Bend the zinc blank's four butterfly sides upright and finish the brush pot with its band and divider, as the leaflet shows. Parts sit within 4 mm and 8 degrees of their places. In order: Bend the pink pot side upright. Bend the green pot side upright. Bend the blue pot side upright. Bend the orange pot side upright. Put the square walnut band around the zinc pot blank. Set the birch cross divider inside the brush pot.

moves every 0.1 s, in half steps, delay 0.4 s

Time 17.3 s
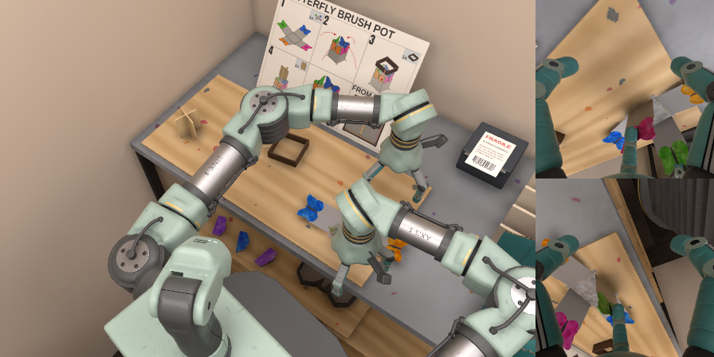C555 R530746365500600500400500506115t500437647i554531647m434526645e582685318 L558746417500600500569500428116t500563647i554468646m433473645e487688419

R512506521m501501500 L489508482m500499500e497516504
R511518518 L489518482e497526506
R509524516 L487524481m497499500e497522506
R509524516m497499500 L487524483
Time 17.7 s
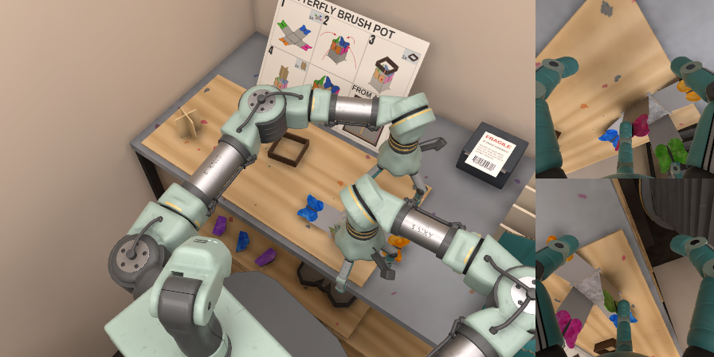C555 R532745368500600500400500504109t500437647i554531647m446531647e581684319 L557745414500600500569500428109t500563647i554468646m447469647e486688420

R506518513 L490518486m496500500
R504512509m496498500 L492510488
Lm496501499
R500500498m496498499 L498500498
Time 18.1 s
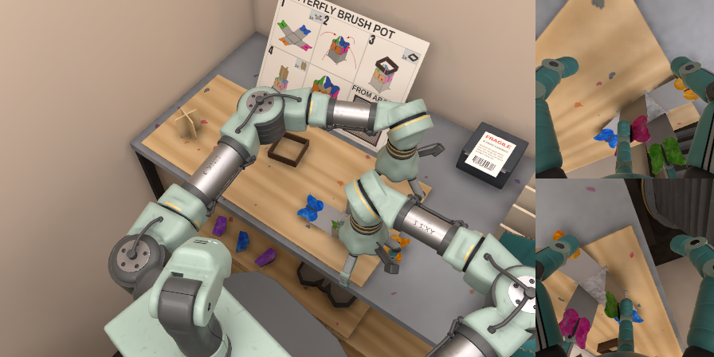C555 R534748370500600500400500504108t500437647i554531647m449533647e581686319 L555747412500600500569500428109t500563647i554468646m448468647e486690421

R496498491 L503496505m496502499
R494496489m496498499 L505496507
hold
Rm500501500 Lm501500500
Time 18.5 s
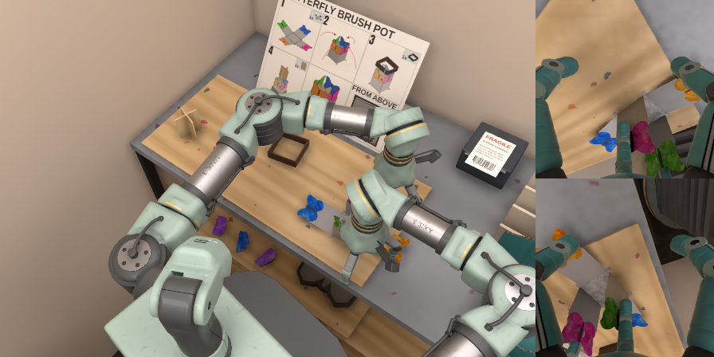C555 R535750372500600500400500504109t500437647i554531647m447532647e581688320 L554750410500600500569500428110t500563647i554468646m447467647e485692421

Rm502501501
hold
hold
hold
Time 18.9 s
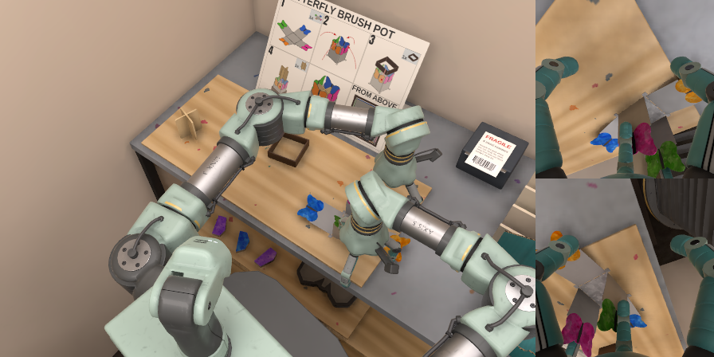C555 R534750371500600500400500505110t500437647i554531647m443530646e581687320 L555750411500600500570500428111t500563647i554468646m443469646e485691421

R491488484 L506488511m501500500
R484476475 L512474523
R485442471 L511442527500496500500
R494416479500502500500 L498414520500490500500
R517408485500506500500 L464410518500470500500
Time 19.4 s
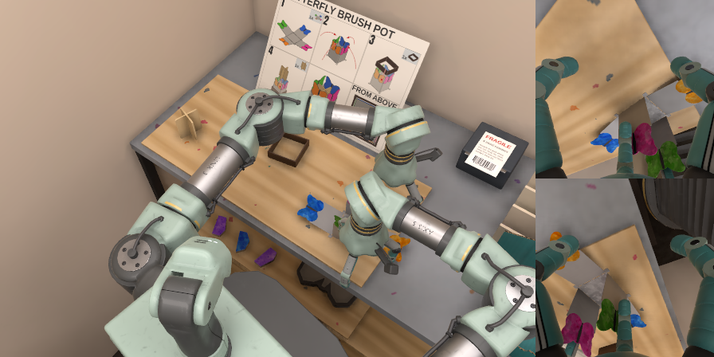C555 R534750371500600500400500505110t500437647i554531647m445531647e581687320 L555750411500600500570500428110t500563647i554468646m444469646e485691421

R543424488500510500500 L425422521500446500500
R565450488500512500500 L391452528500424500500
R579474488500516500500 L374474533500410500500
R586490488500516500500 L365490536500404500500
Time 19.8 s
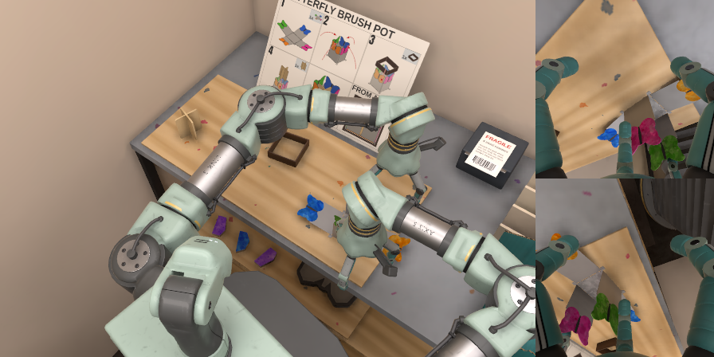C555 R532742368500600500400500505110t500437647i554531647m445531647e581680317 L556741415500600500572500430110t500563647i554468646m445469646e485684420

R588496488500518500500 L361496535500400500500e376528554
R588498488500518500500 L361498535500400500500
R588500488500518500500 L362500533500400502500
R584512487500516500500 L366512532500404502500
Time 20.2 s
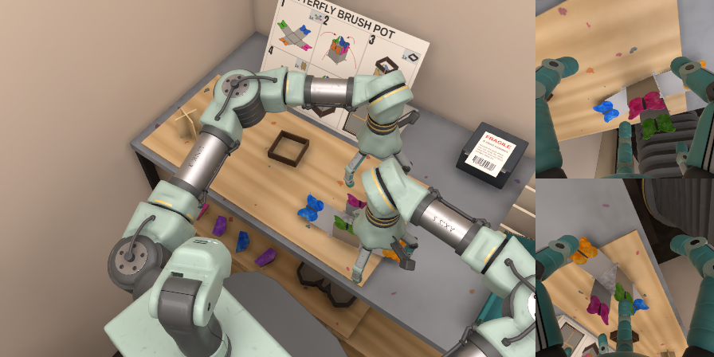C555 R542734366500600500401500512110t500437647i554531647m445531647e585677309 L540734420501600500593500463110t500563647i554468646m445469646e468683429

R578530488500516498500 L378530530500412502500
R557562490 L410560522500434502500
R536586494 L445584512500460502500
R517588495500504500500 L475588503
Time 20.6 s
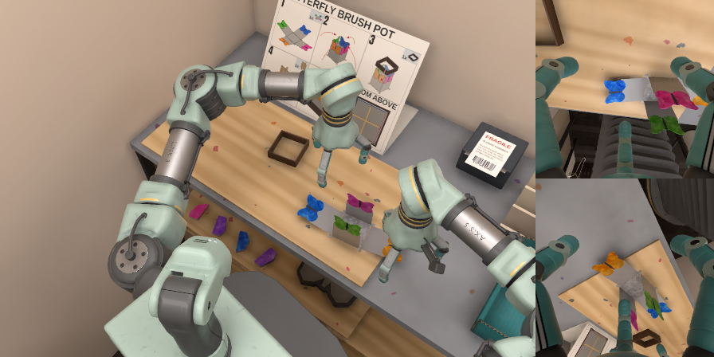C555 R556734365500600500402500522110t500437647i554531647m445531647e589677301 L519734426501600500599499517110t500563647i554468646m445469646e447687436

R507572497 L492572500500492500500
R501544496 L498544498500498500500
hold
hold
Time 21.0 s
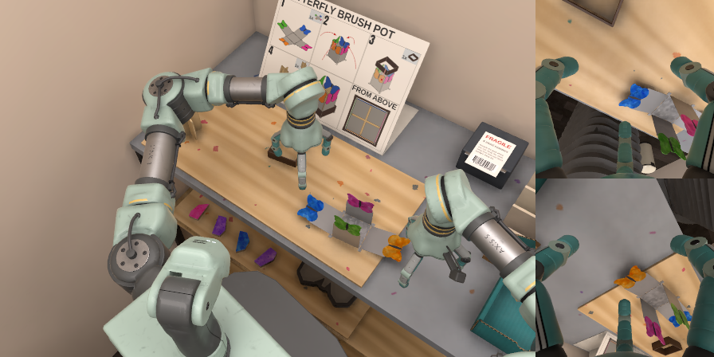C555 R565742364500600500404500527110t500437647i554531647m445531647e591682298 L505741429500600500587500549110t500563647i554468646m445469646e436694437

hold
hold
hold
hold
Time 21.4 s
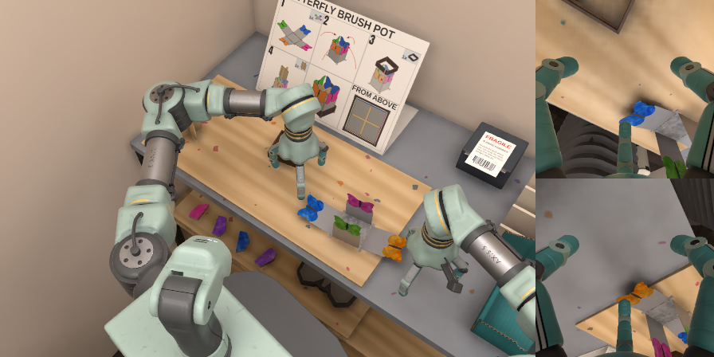C555 R566751364500600500404500528110t500437647i554531647m445531647e593688298 L504751429500600500586500551110t500563647i554468646m445469646e435699438

hold
L501496496
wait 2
R502520498 L502518498
R502540498 L502538498
R502554498 L503552496
R498550500 L505548497
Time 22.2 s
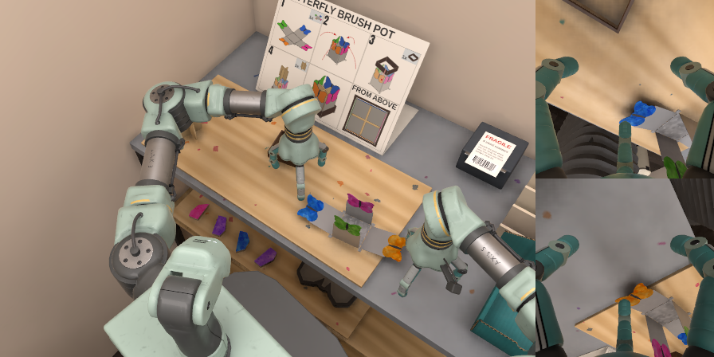C555 R566751363500600500404500528110t500437647i554531647m445531647e593689298 L504751429500600500586500551110t500563647i554468646m445469646e435699438

R491534502 L510532492
R482516507 L517516487
R473504511 L528504479
R468494516 L535496474
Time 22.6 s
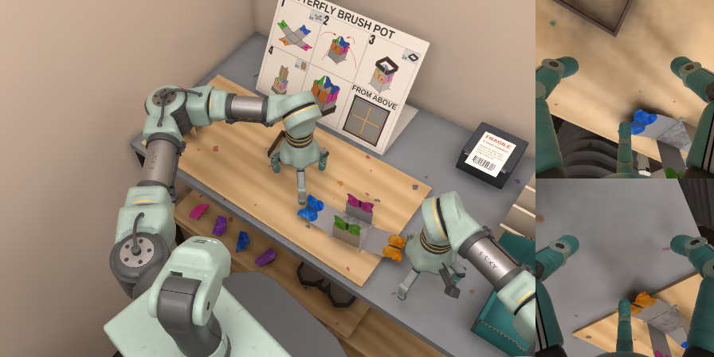C555 R566757364500600500404500528110t500437647i554531647m445531647e593692299 L505757429500600500586500551110t500563647i554468646m445469646e435702438

R471486513500498500500m499504499 L533486478
R478476510m496507499 L523476484m492502501
R484464507m494515499 L514464490m486503501
R485456505m492519499 L510454492m482504500
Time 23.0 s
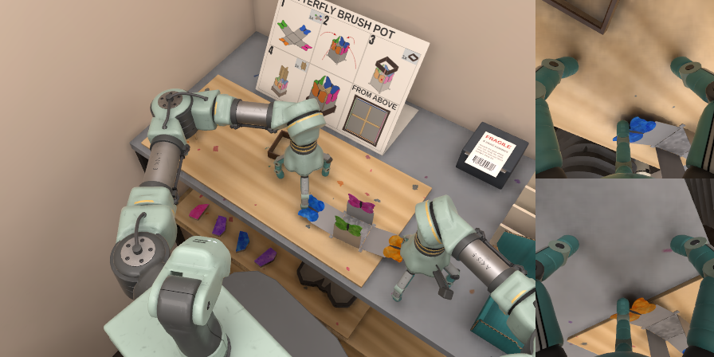C555 R564761365500600500404500529107t500437647i554531647m447526647e593695300 L508760428500600500586500551108t500563647i554468646m451466646e437705438

R483452505m491521498 L510450490m480505499
R480450507m489523498 L512448488m478506498
R476454510m488524497 L517452485m478506498
R471458515m488524497 L523456484m477505497
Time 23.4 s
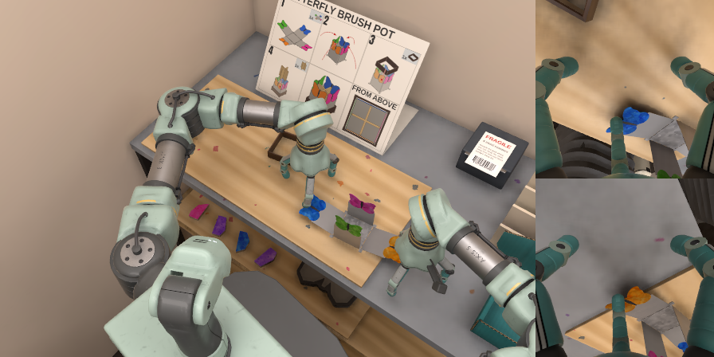C555 R561757367501600500404501529103t500437647i554531647m451518647e591693303 L511757426500600500587501550105t500563647i554468646m459462647e441703437

R466466516m487522496 L528464481m478504497
R466474518m487522496 L530472479m478504497
R473486513m489521496 Lm480506497
L512490490
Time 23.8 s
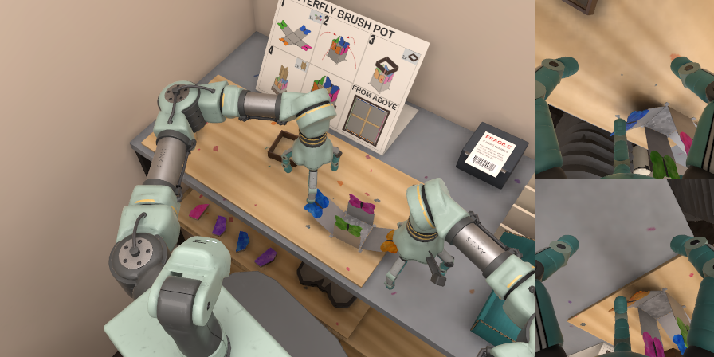C555 R559750368501600500404501530106t500437647i554531647m448524647e590689304 L512750425500600500587500550107t500563647i554468646m453465647e443699437

Rm499507498 Lm494506499
Rm502503499 Lm500504500
Rm504500500 L501494496m503503501
Rm504498501 Lm505502501
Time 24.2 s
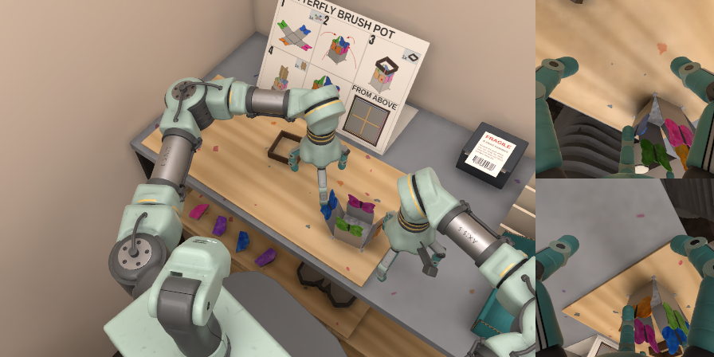C555 R555746370500600500404500528118t500437647i554531647m438543644e588686308 L516746423500600499586501550117t500563647i554468646m433469645e448696437

Rm505496502 Lm506501501
R494498501m503491502 L505496493m507500501
R485498505m503489502 L515496486m508496501
R478498508m502491501 L524494480m507496501
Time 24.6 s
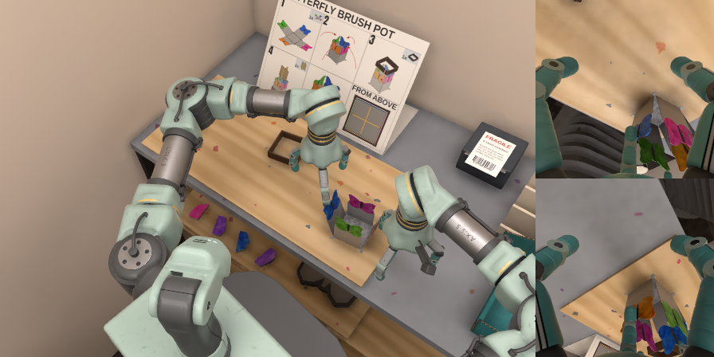C555 R554746371500600500404500528117t500437647i554531647m441545644e588685308 L516746422500600500586500551116t500563647i554468646m434473645e448696436

R480498508 L528492479m505497501
R484500507 L526496480m502499500
R485508505 L523506484m499500500
R484516507m499502500 L519518485
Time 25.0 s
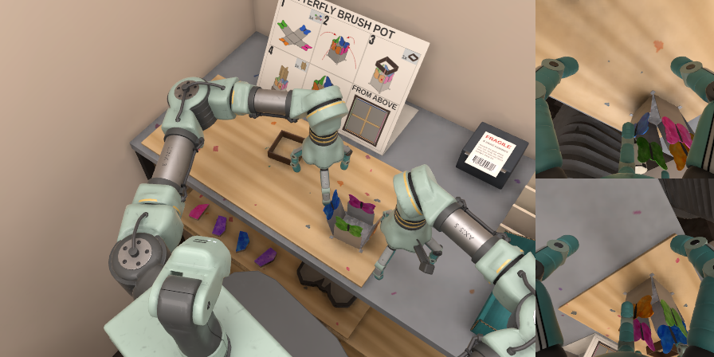C555 R553746371500600500404500528112t500437647i554531647m444535646e587685309 L518745421500600500586500551111t500563647i554468646m442471646e449696436

R482524507 L517526487m497501500
R482524509m498503500 L515526486m496501500
R484518507 L512520488m496502500
R489510504 L510510490m496502499
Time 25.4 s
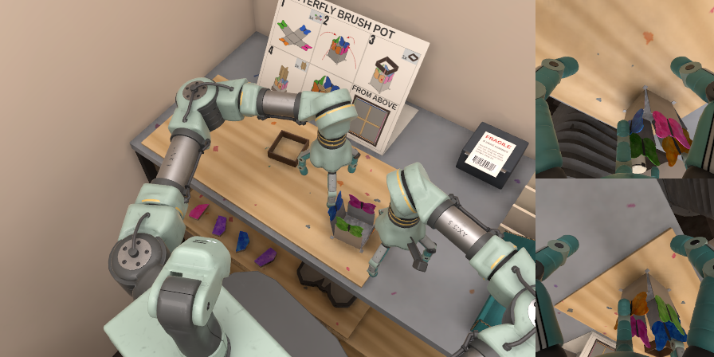C555 R550746373500600501404500528108t500437647i554531647m447530647e586686312 L522746419500600500586500551108t500563647i554468646m448468647e454696435

Rm499503500 L505504493m496502499
R499500496 L500500498
R505496493m499504500 L493498503
R508496491 L491496502m496501500
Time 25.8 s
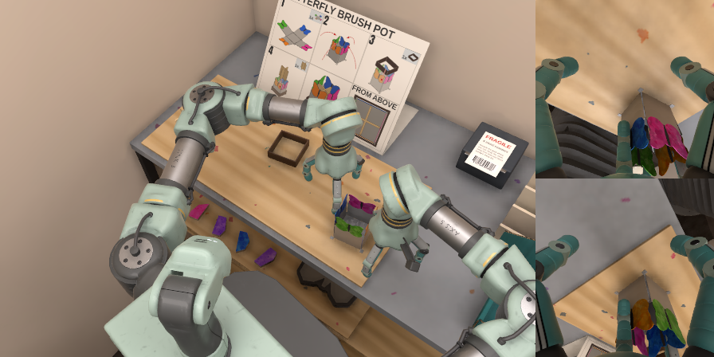C555 R548750374500600500404500528109t500437647i554531647m445530647e585688314 L524750417500600499586500551109t500563647i554468646m447468647e457698435

Rm500503499 L491496502502498500500
Rm500500499 Lm500500501
Rm501498500 Lm502499500
hold
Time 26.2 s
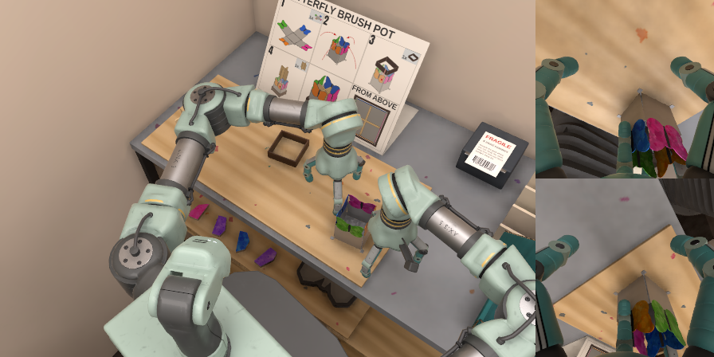C555 R549750374500600500404500528111t500437647i554531647m445533647e585689314 L524750418500600500586500551110t500563647i554468646m444469646e456699435

Lm502500500
Lm501500500
hold
hold
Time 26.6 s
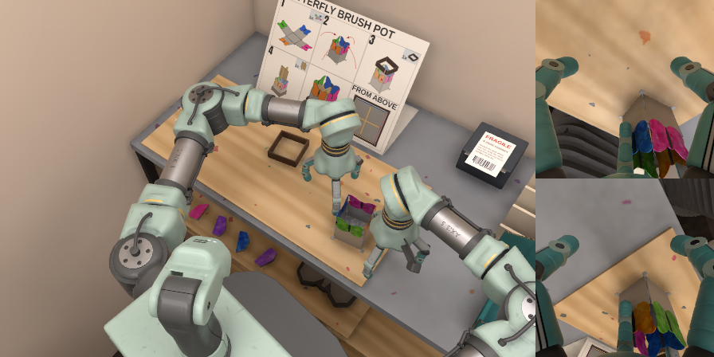C555 R549750374500600500404500528110t500437647i554531647m445533646e585688313 L523750418500600500586500551110t500563647i554468646m444469647e456698435

R501498496
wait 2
R512490490 L489490504
R521476484 L478478510
R530446481 L470448517500504500500e473474505
R532420482 L467420524500512500500e473456503
R540408483 L463408546500534500500
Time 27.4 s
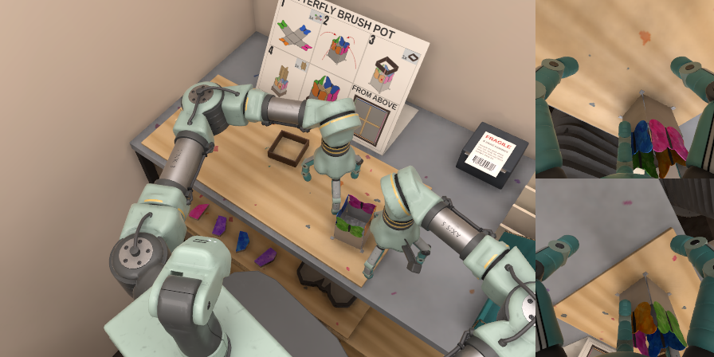C555 R549750373500600500404500528110t500437647i554531647m446532647e586688313 L523750418500600500586500551110t500563647i554468646m445468647e456698435

R550412483 L458414570500560500500
R560438483 L453444599500588500500
R568464484 L450476615500606500500
R568486486 L451512621500614500500
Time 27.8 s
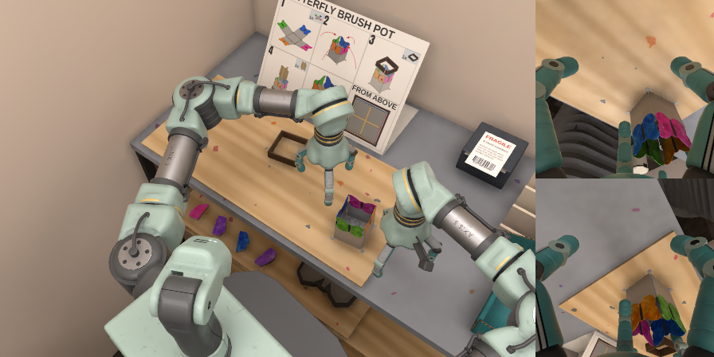C555 R554742371500600500404500528110t500437647i554531647m446532647e587684310 L519742421500600500587500549110t500563647i554468646m445468647e452695436

R563494489 L452540615500610500500
R550498491 L463566591500590500500
R538498493 L471580566500566500500
R521498494 L483578537502540500500
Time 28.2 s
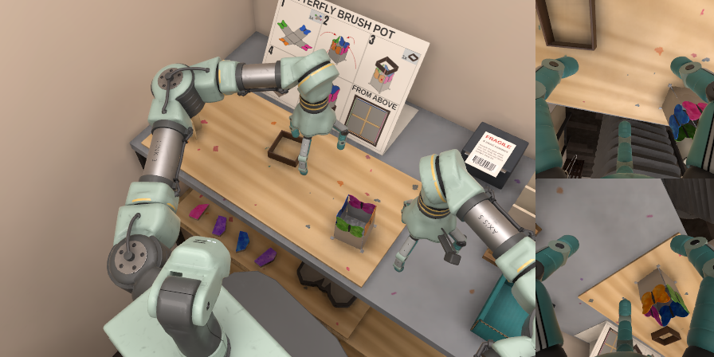C555 R565733369500600500404500528110t500437647i554531647m446532647e588677302 L511734439500600500600500497110t500563647i554468646m445468647e441685436

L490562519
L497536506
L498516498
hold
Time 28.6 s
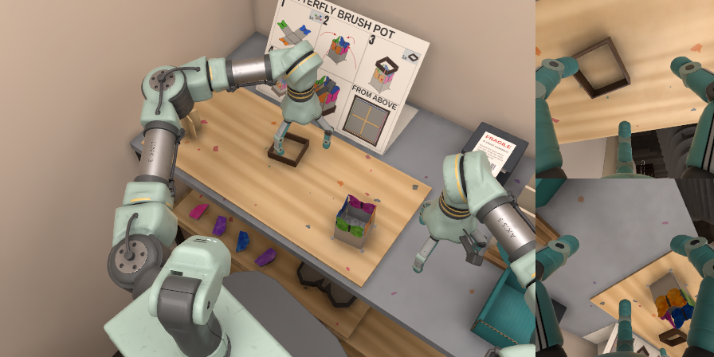C555 R571733368500600500404500528110t500437647i554531647m446532647e589676300 L506744451500600499591500458110t500563647i554468646m445468647e437688437

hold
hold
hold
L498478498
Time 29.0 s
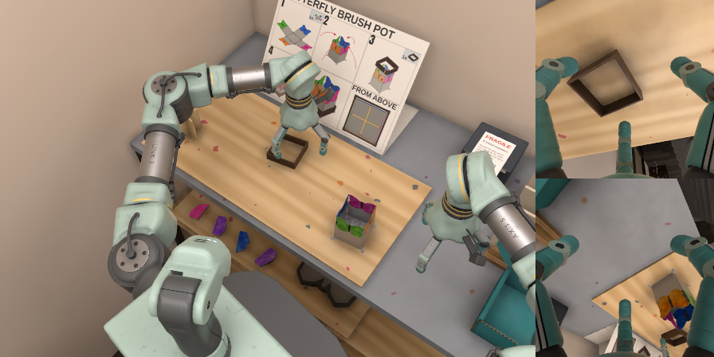C555 R572733368500600500404500528110t500437647i554531647m446532647e590676299 L505751453500600500588500453110t500563647i554468646m445468647e436692437

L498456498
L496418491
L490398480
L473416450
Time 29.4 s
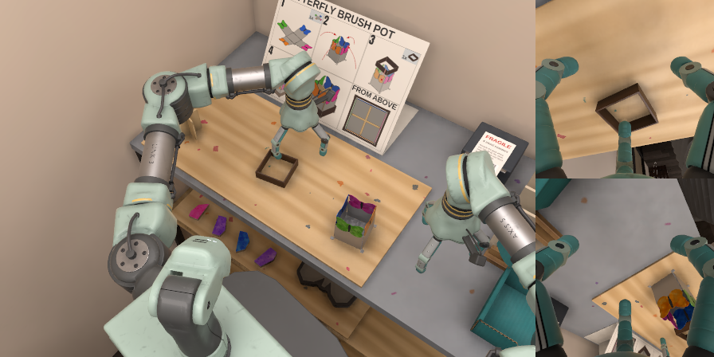C555 R572733368500600500404500528110t500437647i554531647m446532647e590676299 L505751453500600500588500453110t500563647i554468646m445468647e436692437

L457460423
L456526421
L465572436
R500498498 L478586463
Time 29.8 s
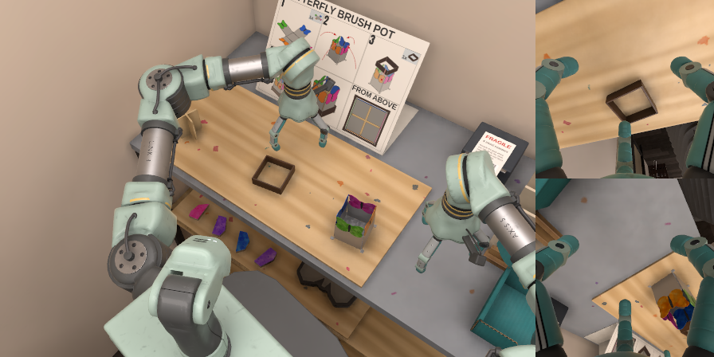C555 R572733368500600500404500528110t500437647i554531647m446532647e590676299 L504738451500600501588500453110t500563647i554468646m445468647e435685436

L489574482
L496544491
hold
hold
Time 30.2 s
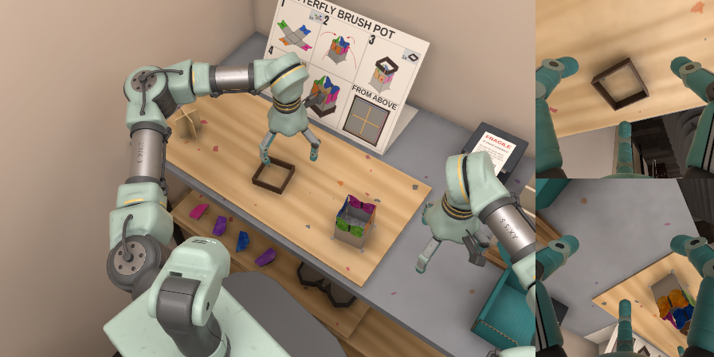C555 R572733368500600500404500528110t500437647i554531647m446532647e590676299 L498745440500600501588500453110t500563647i554468646m445468647e428689437

hold
hold
hold
L500482498
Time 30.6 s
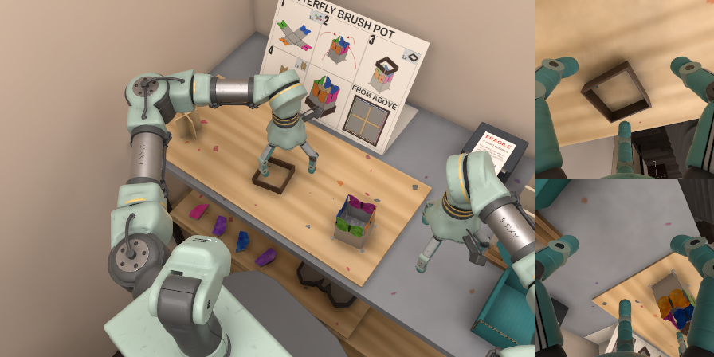C555 R572733368500600500404500528110t500437647i554531647m446532647e590676299 L498751439500600500588500453110t500563647i554468646m445468647e427692437

L501462496
L499430496
L498410491
L490426476
L485464463
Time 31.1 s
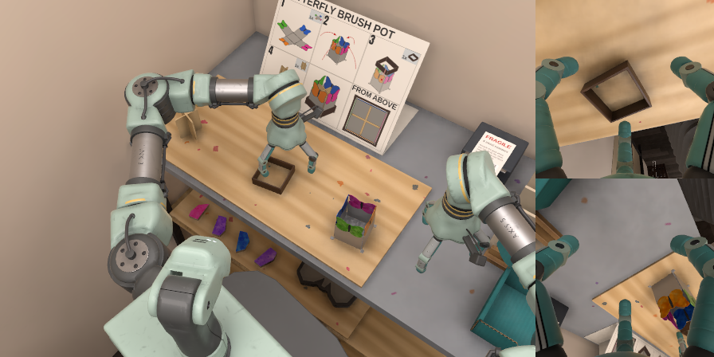C555 R572733368500600500404500528110t500437647i554531647m446532647e590676299 L498750439500600500589500453110t500563647i554468646m445468647e427692437

L483522462
L487564471
L493576484
L498564491
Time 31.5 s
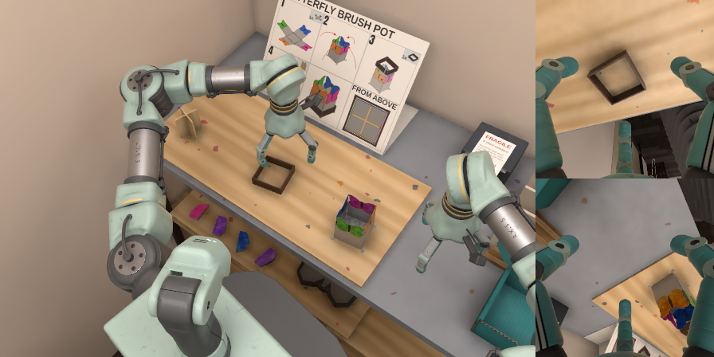C555 R572733368500600500404500528110t500437647i554531647m446532647e590676299 L497738437500600500588500453110t500563647i554468646m445468647e426686436

L499538496
hold
hold
hold
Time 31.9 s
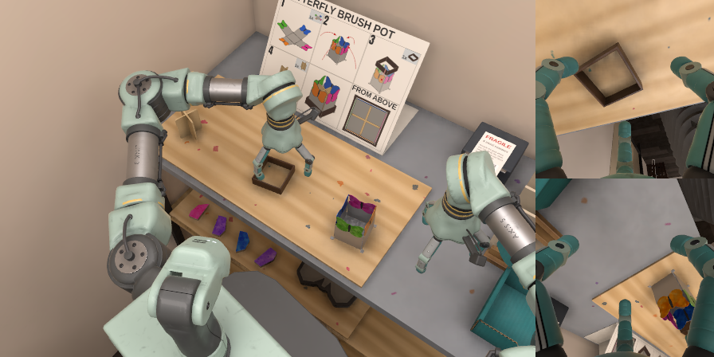C555 R572733368500600500404500528110t500437647i554531647m446532647e590676299 L495747434500600500588500453110t500563647i554468646m445468647e425690437

hold
L500514498
L500530498
L500544498
L498544498
